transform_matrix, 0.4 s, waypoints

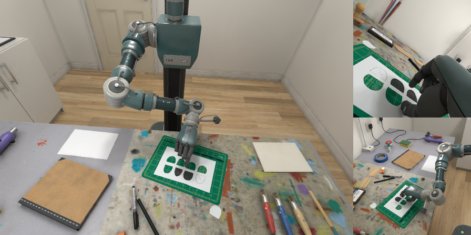R 551 88 26, 54 -10 -84, 83 -15 54, 15, tips 15 26 124, 15 69 125, 6 44 74, -10 40 66, -21 39 60. Camera 936 44 621, -73 -1 -69, -5 100 4
matrix: 0.178 0.826 0.535 0.551 0.984 -0.147 -0.102 0.088 -0.005 0.545 -0.839 0.026; gripper: 0.015; thumb: 0.015 0.026 0.124; index: 0.015 0.069 0.125; middle: 0.006 0.044 0.074; ring: -0.010 0.040 0.066; little: -0.021 0.039 0.060

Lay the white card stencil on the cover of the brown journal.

matrix: 0.179 0.826 0.534 0.552 0.984 -0.146 -0.103 0.088 -0.007 0.544 -0.839 0.027; gripper: 0.018; thumb: 0.016 0.024 0.125; index: 0.015 0.069 0.126; ring: -0.010 0.040 0.065; little: -0.021 0.039 0.059
